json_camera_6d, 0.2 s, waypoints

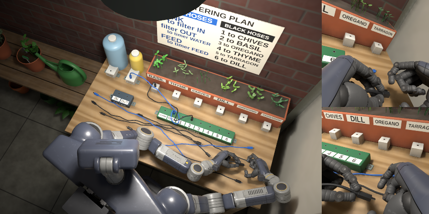R 417 293 1455, -58 17 80, 28 -88 39, 26, tips 16 19 107, 16 75 107, 6 44 75, -10 40 66, -21 39 59. L 375 278 1452, 87 39 30, -27 88 -38, 0, tips 15 -39 124, 23 -54 125, 6 -52 124, -10 -41 61, -21 -40 55. Base. Camera 2372, -2 -42 -91
{"right": {"position": [0.417, 0.293, 1.455], "rotation": [-0.769, -0.445, -0.459, 0.276, -0.878, 0.390], "gripper": 0.026, "thumb": [0.016, 0.019, 0.107], "index": [0.016, 0.075, 0.107], "middle": [0.006, 0.044, 0.075], "ring": [-0.010, 0.040, 0.066], "little": [-0.021, 0.039, 0.059]}, "left": {"position": [0.375, 0.278, 1.452], "rotation": [0.418, -0.251, -0.873, -0.267, 0.885, -0.382], "gripper": 0.000, "thumb": [0.015, -0.039, 0.124], "index": [0.023, -0.054, 0.125], "middle": [0.006, -0.052, 0.124], "ring": [-0.010, -0.041, 0.061], "little": [-0.021, -0.040, 0.055]}, "base": [0.000, 0.000, 0.000]}

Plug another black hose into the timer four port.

{"right": {"position": [0.415, 0.284, 1.435], "rotation": [-0.765, -0.431, -0.479, 0.275, -0.891, 0.362], "gripper": 0.026, "thumb": [0.016, 0.019, 0.107], "index": [0.016, 0.075, 0.107], "middle": [0.006, 0.043, 0.074], "ring": [-0.010, 0.040, 0.066], "little": [-0.021, 0.039, 0.059]}, "left": {"position": [0.366, 0.248, 1.429], "rotation": [0.483, -0.213, -0.849, -0.277, 0.883, -0.379], "gripper": 0.000, "thumb": [0.015, -0.041, 0.123], "index": [0.024, -0.053, 0.124], "middle": [0.006, -0.053, 0.124], "ring": [-0.010, -0.040, 0.061], "little": [-0.021, -0.040, 0.055]}, "base": [0.000, 0.000, 0.000]}
